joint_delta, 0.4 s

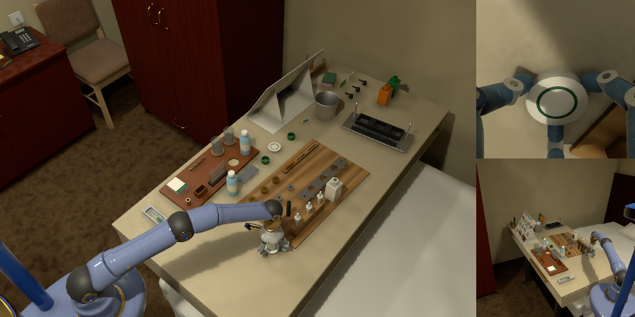R joints 21 70 -10 43 10 68 -25, 642 -268 883, 0 1 -100, 100 -6 0, 54, tips 0 -33 147, 31 18 147, -32 19 146. Torso joints 579. Base. Camera -23 -780 2332, 48 47 -74, 66 -75 -5

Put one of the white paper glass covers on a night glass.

R502433504587493481465485t500505499i494496499m506497499 B500500500
